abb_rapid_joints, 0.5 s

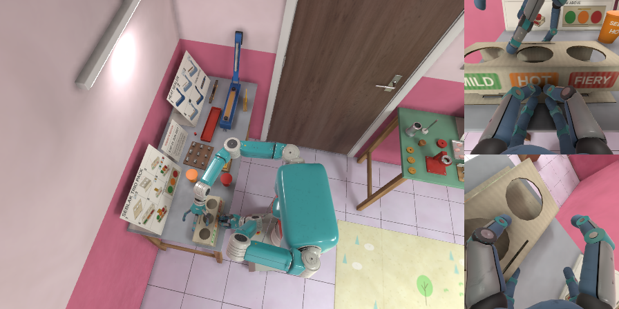R joints 81 33 -69 78 91 -51 67, 576 19 73, 22 60 -77, 97 -21 12, 113, tips 0 -63 123, 62 0 123, 0 63 123, -62 0 123. L joints 109 12 -121 121 -159 89 100, 438 3 25, 88 -21 -42, 12 -76 64, 17, tips 0 13 124, 10 0 123, 0 -18 126, -18 0 126. Torso joints 349. Base. Camera 398 407 1625, -2 -46 -89, -100 3 1
T_ROB_R: MoveAbsJ [81.4,32.9,-68.9,77.9,90.5,-50.6,67.2], vmax, fine, tool0;
T_ROB_R: g_MoveTo 112.5;
T_ROB_R: Set_thumb [0.0,-63.3,122.7];
T_ROB_R: Set_index [62.5,0.0,123.3];
T_ROB_R: Set_middle [0.0,62.7,123.0];
T_ROB_R: Set_ring [-62.2,0.0,123.1];
T_ROB_L: MoveAbsJ [109.0,12.4,-120.9,121.2,-159.2,89.0,99.8], vmax, fine, tool0;
T_ROB_L: g_MoveTo 16.8;
T_ROB_L: Set_thumb [0.0,12.7,124.4];
T_ROB_L: Set_index [10.2,0.0,123.0];
T_ROB_L: Set_middle [0.0,-17.5,125.8];
T_ROB_L: Set_ring [-17.5,0.0,125.6];
Set_torso [349.3];
Set_base [0.0,0.0,0.0];

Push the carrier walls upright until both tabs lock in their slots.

T_ROB_R: MoveAbsJ [81.2,33.1,-69.0,78.5,89.8,-50.0,67.7], vmax, fine, tool0;
T_ROB_R: Set_thumb [0.0,-62.3,123.8];
T_ROB_R: Set_index [62.9,0.0,122.6];
T_ROB_R: Set_middle [0.0,63.0,122.6];
T_ROB_R: Set_ring [-63.2,0.0,123.1];
T_ROB_L: MoveAbsJ [111.6,16.5,-117.2,122.0,-150.0,78.6,94.9], vmax, fine, tool0;
T_ROB_L: g_MoveTo 8.0;
T_ROB_L: Set_thumb [0.0,11.0,123.3];
T_ROB_L: Set_index [10.1,0.0,123.0];
T_ROB_L: Set_middle [0.0,-10.6,123.4];
T_ROB_L: Set_ring [-10.4,0.0,122.9];
Set_base [0.2,0.0,0.0];
